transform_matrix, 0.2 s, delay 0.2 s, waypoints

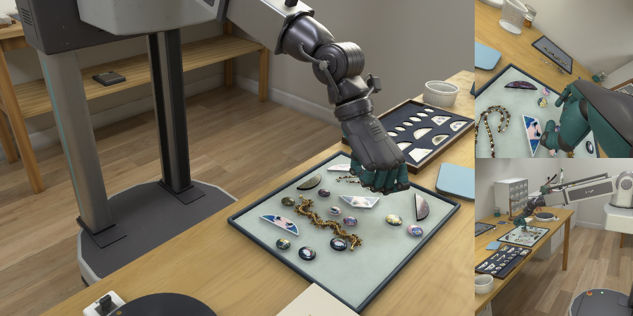R 726 14 808, -2 1 -100, 99 -16 -2, 14, tips 17 24 104, 17 71 106, 7 36 86, -9 32 79, -18 32 70. Base. Camera 989 -553 1234, -63 57 -53, 67 74 0
matrix: 0.160 0.987 -0.017 0.726 0.987 -0.160 0.009 0.014 0.006 -0.018 -1.000 0.808; gripper: 0.014; thumb: 0.017 0.024 0.104; index: 0.017 0.071 0.106; middle: 0.007 0.036 0.086; ring: -0.009 0.032 0.079; little: -0.018 0.032 0.070
base: 0.000 0.000 0.000

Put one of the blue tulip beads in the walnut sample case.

matrix: 0.167 0.986 -0.019 0.738 0.986 -0.167 0.003 -0.082 0.000 -0.019 -1.000 0.798; gripper: 0.013; thumb: 0.016 0.024 0.104; ring: -0.009 0.031 0.078; little: -0.018 0.033 0.071
